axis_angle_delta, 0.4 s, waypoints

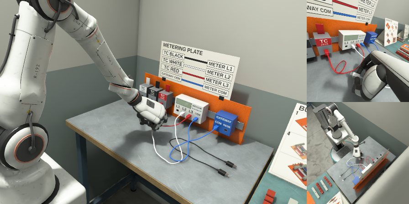R 634 8 48, 28 20 -94, 58 -81 0, 2, tips 25 49 154, 26 82 157, 9 64 89, -14 60 80, -31 59 73. Base. Camera -101 -543 596, 72 55 -42, 63 -77 8

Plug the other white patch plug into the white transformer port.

position: 4.5 5.8 5.6; rotation: -0.01 0.00 -1.00 9.5; gripper: 0.0; thumb: 0.1 1.1 -0.5; index: 0.2 -1.1 -0.6; middle: 0.0 0.0 0.0; ring: 0.0 0.1 -0.1; little: 0.1 0.0 0.1
base: 0.0 0.0 0.0
